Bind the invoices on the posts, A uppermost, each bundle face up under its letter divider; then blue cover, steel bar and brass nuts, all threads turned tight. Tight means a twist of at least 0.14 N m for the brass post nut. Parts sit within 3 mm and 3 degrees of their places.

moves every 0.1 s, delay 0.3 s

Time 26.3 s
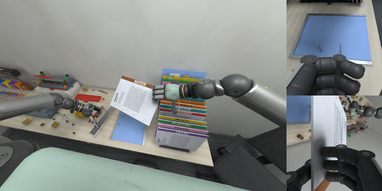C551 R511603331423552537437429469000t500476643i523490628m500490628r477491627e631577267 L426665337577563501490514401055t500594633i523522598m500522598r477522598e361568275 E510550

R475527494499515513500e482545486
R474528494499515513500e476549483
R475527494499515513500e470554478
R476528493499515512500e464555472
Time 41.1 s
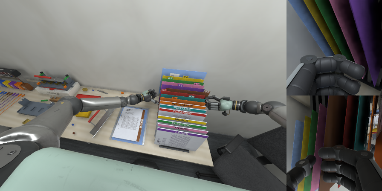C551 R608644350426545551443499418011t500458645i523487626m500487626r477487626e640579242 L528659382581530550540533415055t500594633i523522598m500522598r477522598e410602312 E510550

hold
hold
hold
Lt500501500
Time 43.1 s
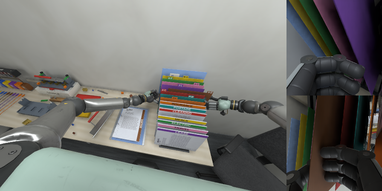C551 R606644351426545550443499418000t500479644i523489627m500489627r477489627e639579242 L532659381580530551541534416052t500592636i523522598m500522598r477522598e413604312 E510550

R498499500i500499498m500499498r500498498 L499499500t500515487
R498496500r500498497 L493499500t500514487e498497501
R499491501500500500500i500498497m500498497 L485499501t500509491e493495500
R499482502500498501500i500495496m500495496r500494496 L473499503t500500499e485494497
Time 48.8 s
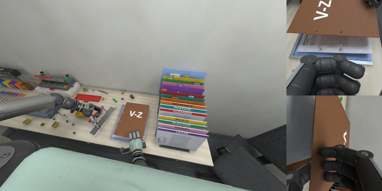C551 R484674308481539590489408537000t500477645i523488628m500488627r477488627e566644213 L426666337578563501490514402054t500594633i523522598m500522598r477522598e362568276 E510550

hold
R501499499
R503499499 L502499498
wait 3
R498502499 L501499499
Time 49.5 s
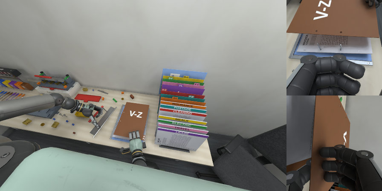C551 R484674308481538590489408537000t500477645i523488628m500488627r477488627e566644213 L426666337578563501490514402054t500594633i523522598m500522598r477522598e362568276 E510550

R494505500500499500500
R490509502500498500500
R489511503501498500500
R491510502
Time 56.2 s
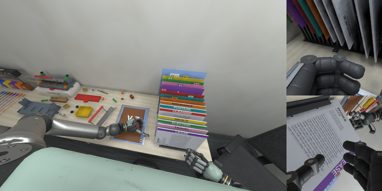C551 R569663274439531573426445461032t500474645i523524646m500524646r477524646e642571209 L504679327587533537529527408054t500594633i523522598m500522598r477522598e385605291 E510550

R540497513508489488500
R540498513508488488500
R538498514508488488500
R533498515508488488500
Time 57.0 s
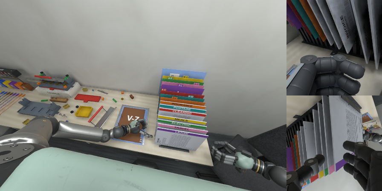C551 R606661282428540557434485426032t500474645i523524646m500524646r477524646e643558209 L507681327586532539531528409054t500594633i523522598m500522598r477522598e388609290 E510550

R497499505
hold
hold
R499499499
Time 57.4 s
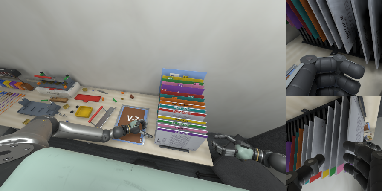C551 R609661290426545551443498418032t500474645i523524646m500524646r477524646e644559211 L507681327586532539531528409054t500594633i523522598m500522598r477522598e388609290 E510550

hold
hold
R498499500 L498499500
R497500500 L497500500
R497500500 L498500500
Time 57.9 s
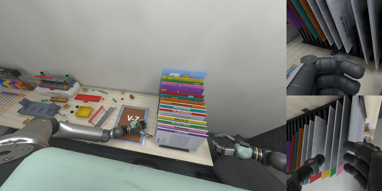C551 R609661290427545551443499418032t500474645i523524646m500524646r477524646e644559211 L507681327586532539531528409054t500594633i523522598m500522598r477522598e388609290 E510550

hold
hold
Rt500492500i500492500m500493500r500493500
Rt500483500i500484495m500484495r500483494
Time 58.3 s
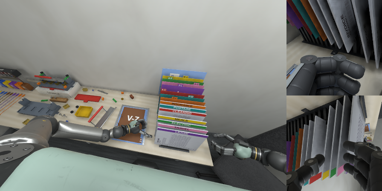C551 R608661291427545551443499418032t500474645i523524646m500524646r477524646e644560211 L507681327586532539531528409054t500594633i523522598m500522598r477522598e388609290 E510550

Ri500483494m500483494r500483494
Ri500484493m500484493r500484493
Rt500495500i500485492m500485492r500485492
Ri500485491m500485491r500485491
Ri500486490m500486490r500486490
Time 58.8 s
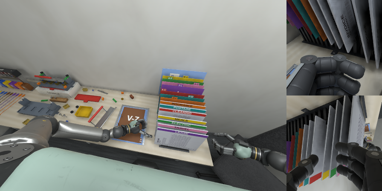C551 R608661291427545551443499418030t500461645i523509642m500509642r477508642e644560211 L507681327586532539531528409054t500594633i523522598m500522598r477522598e388609290 E510550

Ri500490491m500490491r500490491
Ri500494494m500494494
hold
hold
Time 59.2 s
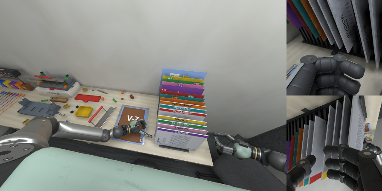C551 R608661291427545551443499418016t500458645i523491631m500491631r477491631e644560211 L507681327586532539531528409054t500594633i523522598m500522598r477522598e388609290 E510550

R496498500i500499499 L500498498501499500500e502501502
R492498500 L503498497502497500500e504503501
R488499501 L508498495502495500500
R485500501 L512497494503494501500
R483499501 L516497493503495501500
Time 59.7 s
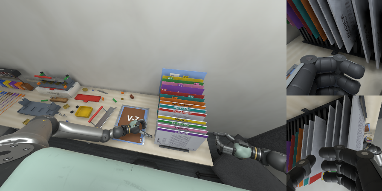C551 R607661291427545551443499418012t500458645i523487627m500487627r477487627e644559211 L507680327586532540532529410054t500594633i523522598m500522598r477522598e388609290 E510550

R484499502 L519497494502496500500
R485499502 L520498494501497500500
R487499502 L518499494501498500500t500501500
R490498501 L514499495501498500500
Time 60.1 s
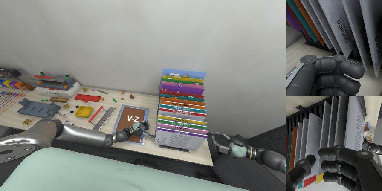C551 R602661291427545551443499418012t500458645i523487626m500487627r477487627e644560211 L513680325582531548538532413054t500594633i523522598m500522598r477522598e392614289 E510550

R493499500 L508499497
L503499498t500499500e505502503
Lt500498500
Lt500499499
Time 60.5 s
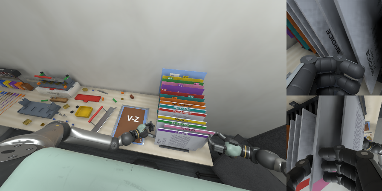C551 R596661292427545551443499418012t500458645i523487626m500487627r477487627e644560211 L520679323581530551541534415055t500595633i523522598m500522598r477522598e398619288 E510550

Rr500500499 Lt500499499
hold
Lt500499501
Lt500498503
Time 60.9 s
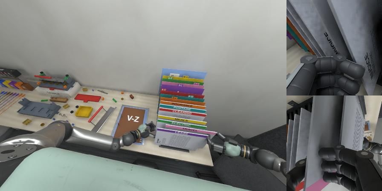C551 R596661292427545551443499418012t500458645i523487626m500487627r477487626e644560211 L521679323580530551541534415053t500592634i523522598m500522598r477522598e399619289 E510550

Rr500500501 Lt500495505
Rt500510500r500500502 Lt500492507
Rt500519501r500500501 Lt500494505
Rt500526497 Lt500496503
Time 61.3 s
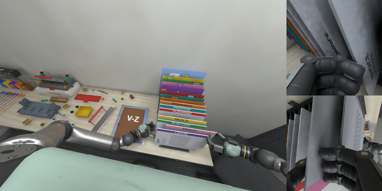C551 R596661292427545551443499418012t500458645i523487626m500487627r477487625e644560211 L521679323580530551541534415052t500591635i523522598m500522598r477522598e399619289 E510550

Rt500526495 Lt500503497
Rt500528490 L500499501t500511490
Rt500529487i500498499m500497498r500496498 Lt500514488
Rt500530484i500496498m500495497r500494496 Lt500511489
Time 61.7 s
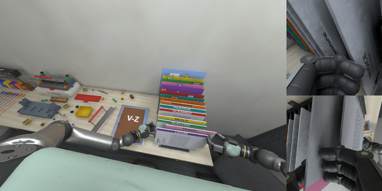C551 R596661293427545551443499418000t500471645i523487626m500488627r477488627e644560211 L521679322580531551541534415048t500588639i523522598m500522598r477522598e399619289 E510550

Rt500530483i500493498m500492496r500491495
Rt500530483i500491497m500491496
Ri500492499m500491497r500491497 Lt500504497
R498499500 Lt500501501
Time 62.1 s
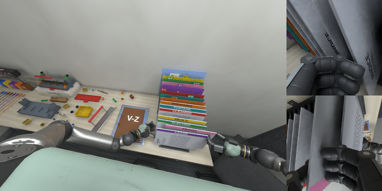C551 R596661292426545550443499418000t500476644i523490627m500490627r477490627e644560211 L522679323580530551541534416057t500597630i523522598m500522598r477522598e399619289 E510550

Lt500495506
Lt500490510
R499499501 L498499498t500487511
R499495501500501498500 L493499501t500486509
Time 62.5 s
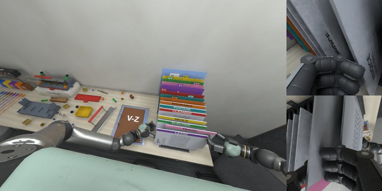C551 R596661292426545550444498417000t500475644i523488627m500488627r477489627e644560211 L522679323580530552542534416058t500597630i523522598m500522598r477522598e399619289 E510550

R499489502500500495500 L486499503t500495503
R500480504499499491500 L474500504t500505496
R500472505497497488500 L464499505t500509493
R500468506497496487500 L457495506500501501500t500508494e471474499
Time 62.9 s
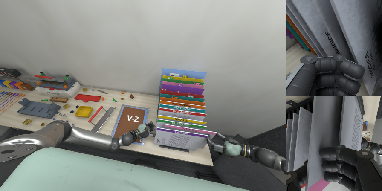C551 R595659293426547549445499417000t500475644i523488627m500488627r477489627e643560211 L520679323580530551541534415045t500585641i523522598m500522598r477522598e398619289 E510550

R501467506497496486500e496475489 L454490506498503502500t500506496
R501467506497496486500e495479492 L454484505497506503500t500504497
R499466506497496487500e496481493 L453480504496507505500
R491467507497497490500 L452478504495508505500
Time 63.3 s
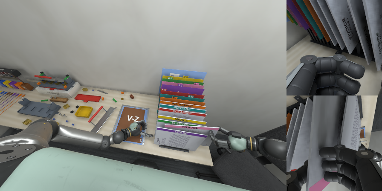C551 R596648295432561541450504413000t500474644i523488627m500488627r477488628e643549209 L504678325581532550540534415052t500591635i523522598m500522598r477522598e388611288 E510550

R482467510497498493500 L451477504495508505500
R472467513498499496500 L451476504496508505500
R464468515499500499500 L452477504496509505500
R459469516499501501500 L452477505495509505500
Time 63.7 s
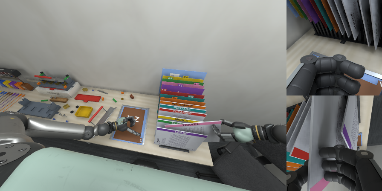C551 R594635297442574533457507410000t500474644i523487627m500488628r477489629e641542206 L483669327583540539528531409055t500594633i523522598m500522598r477522598e372591285 E510550

R458470516 L452478505495508506500
R459470516499501502500i500499498m500498496r500497494 L453483506495508506500
R459469516499502502500m500497495r500496494 L454490507495509505500
R459469517499502502500i500498498m500496494r500495493 L454502510496509505500
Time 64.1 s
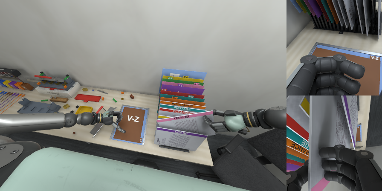C551 R579621304443576531457505410000t500474644i523487627m500488628r477489629e643548210 L462659329583549526514526404055t500595633i523522598m500522598r477522598e361572275 E510550

R458470517499501501500i500495498m500492493r500491490e491540561 L455513512496508505500
R457470516498500501500i500492498m500490493r500489490e488518564 L457519513496507505500
R458469515498500501500i500492499m500490495r500489491e487497560 L461519512496507505500
R461470514498501502500e487485551 L471514508497506504500
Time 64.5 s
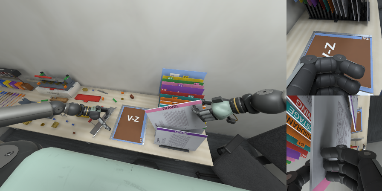C551 R561608312442576531455502411000t500477643i523490626m500491627r477491628e644570228 L442658332581558512500520402055t500595633i523522598m500522598r477522598e358565269 E510550

R464473513498502503500e487478543 L482508504498503502500
R470480511496504505500e489482531 L492504500
R476487510493507507500e490489523 L499500499500501501500
R482494509490509509500e492497516
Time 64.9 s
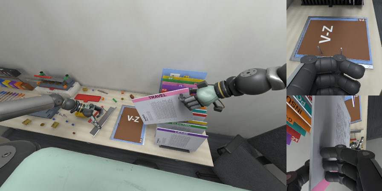C551 R543595318442576528454498411000t500476643i523489627m500489627r477490627e639571253 L427665336578562502491514401055t500595633i523522598m500522598r477522598e361568274 E510550

R487499509489510510500
R488501508488510511500 L501499499
R487501507488510511500
R487501507488510511500
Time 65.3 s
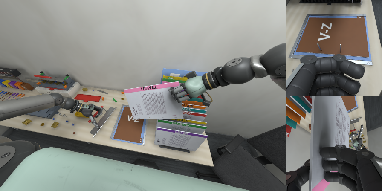C551 R533591324437573526446482418000t500475643i523489627m500489627r477490627e634565265 L426666337578563501490514402055t500595633i523522598m500522598r477522598e362568275 E510550

R487501508488511511500
R487502507488511510500
R487503507489510510500
R485507505490511511500
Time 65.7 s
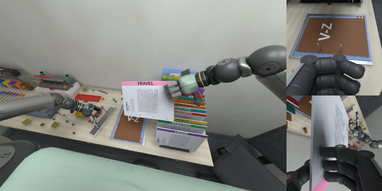C551 R526592328430568523438459433000t500475643i523489627m500489627r477490627e631570268 L426665337578563501490514402055t500595633i523522598m500522598r477522598e361568275 E510550

R483513502492512512500
R480521498495512513500
R478527496498513513500e495540484
R477530495499514513500e493544480
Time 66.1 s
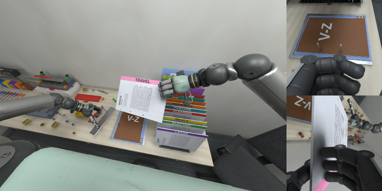C551 R519595331424560524436439452000t500475643i523489627m500489627r477490627e629576270 L426666336578563501490514402055t500595633i523522598m500522598r477522598e362568275 E510550

R477530494499514514500
R477530494499514514500
R476531494499514514500
R476530495499514514500
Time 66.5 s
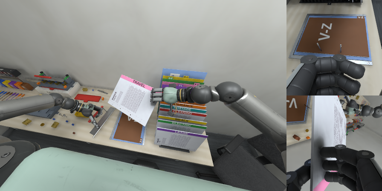C551 R509607331420547538441426467000t500475643i523489628m500489627r477489627e627592264 L426666337578563501490514402055t500595633i523522598m500522598r477522598e361568275 E510550

R476531495499514513500
R476531494499514513500
R476531494499515513500
R478532492499515513500
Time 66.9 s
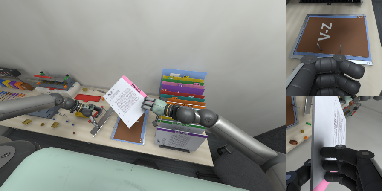C551 R498621330422532553452414481000t500475643i523489628m500489627r477489627e620611253 L426666337578563501490514402055t500595633i523522598m500522598r477522598e362568275 E510550

R482532489499515512500
R489533484499517510500
R496534480499518508500
R499535476498518507500e465514455
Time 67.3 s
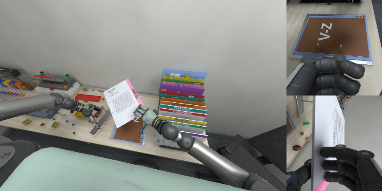C551 R488635328430521568466406493000t500475643i523489628m500489628r477489627e605630238 L426666337578563501490514402055t500595633i523522598m500522598r477522598e362568275 E510550

R500535475498518507500
R501534476498518506500
R501534476498518506500
R501533477498517506500
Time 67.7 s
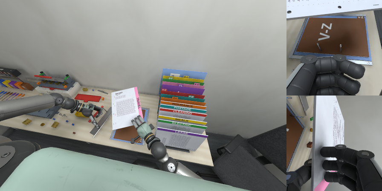C551 R487651320448517584477403505000t500475643i523489628m500489628r477489627e589639218 L426666337578563501490514402055t500595633i523522598m500522598r477522598e362568276 E510550

R500532479498515506500
R500529484499512504500
R501524489499508503500
R501515495
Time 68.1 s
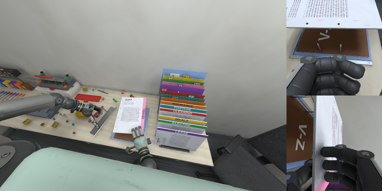C551 R488666310470517594488402514000t500475643i523489629m500489628r477489626e573641202 L426666337578563501490514402055t500595633i523522598m500522598r477522598e362568276 E510550

R501509499
hold
R501500499501500500500
hold
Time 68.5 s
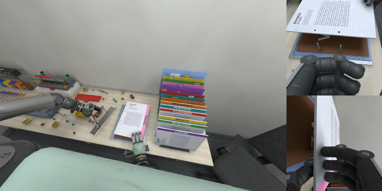C551 R488676307479518596493402517000t500474643i523489629m500489628r477489627e563641197 L426666337578563501490514402055t500595633i523522598m500522598r477522598e362568276 E510550

hold
hold
hold
hold
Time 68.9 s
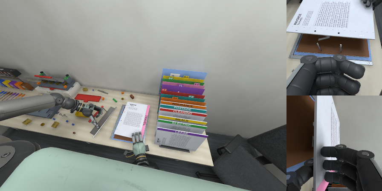C551 R488677307479518596493402517000t500474643i523489629m500489628r477489627e563641197 L426666337578563501490514402055t500595633i523522598m500522598r477522598e362568276 E510550

R502498498 L502499498
R503498498502500500500
hold
L501499499
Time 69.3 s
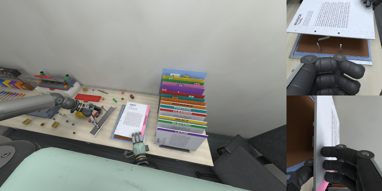C551 R488677307479518596493402517000t500474643i523489629m500489628r477489627e563641197 L426666337578563501490514402055t500595633i523522598m500522598r477522598e362568276 E510550

hold
R500499499
R498501500
R495502500500499501500
R491504501499497501500
R488506501499496500500
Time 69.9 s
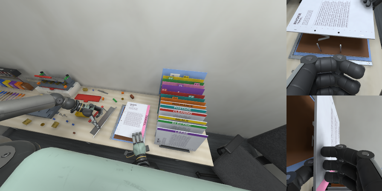C551 R488677307479517596493402516000t500474643i523489629m500489628r477489627e563641197 L426666337578563501490514402055t500595633i523522598m500522598r477522598e362568276 E510550

R489505501500497500500
R492504500500498501500
hold
R500499499
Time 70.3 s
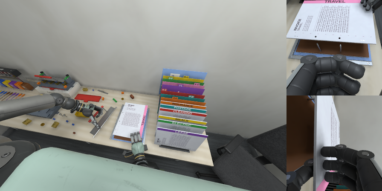C551 R484679308475519595493402518000t500474643i523489629m500489628r477489626e562641199 L426666337578563501490514402055t500595633i523522598m500522598r477522598e362568276 E510550

hold
hold
R501499499501499500500
hold
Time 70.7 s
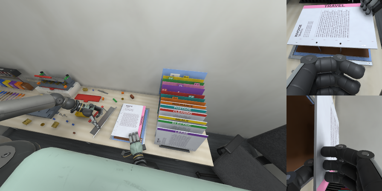C551 R482680308474520594493402518000t500474643i523489629m500489628r477489627e561641200 L427666337578563501490514402055t500595633i523522598m500522598r477522598e362568276 E510550

R501501500
R501503500
R501506499
R501507498
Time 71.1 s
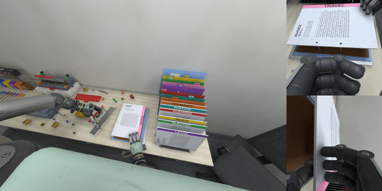C551 R482680308473520594492402518000t500474643i523489629m500489628r477489627e561642200 L426666337578563501490514402055t500595633i523522598m500522598r477522598e362568276 E510550

R501506499
R500504499
R500502499
hold
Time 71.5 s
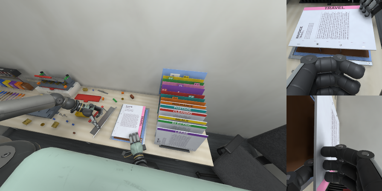C551 R482683308473520594492402518000t500474643i523489629m500489628r477489627e560642200 L426666337578563501490514402055t500595633i523522598m500522598r477522598e362568276 E510550

hold
R501502499
R501506499500500500500e500501505
R501510499499500501500
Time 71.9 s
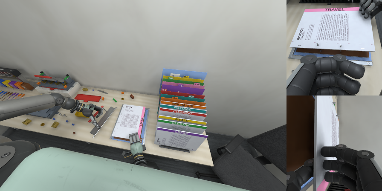C551 R482684308473520594492402518000t500474643i523489629m500489628r477489627e560642201 L426666337578563501490514402055t500595633i523522598m500522598r477522598e362568276 E510550

R501512500498500501500
R501510500
R501507499499500500500
hold
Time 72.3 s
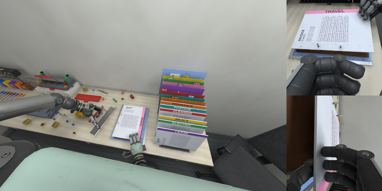C551 R482687308473521594493402520000t500474643i523489629m500489628r477489627e560642202 L426666337578563501490514402055t500595633i523522598m500522598r477522598e362568276 E510550

R500501498
hold
R501500499
hold
